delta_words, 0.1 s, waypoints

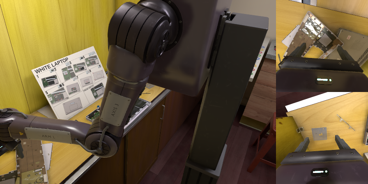R 104 694 1245, 0 100 0, -67 0 -74, 90. L -427 631 480, 0 100 0, -48 0 -88, 110. Base. Camera 1501, 3 54 84, 100 -5 0

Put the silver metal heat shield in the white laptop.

R left 1 down 33 tipaway 0 L down 1 B499499500
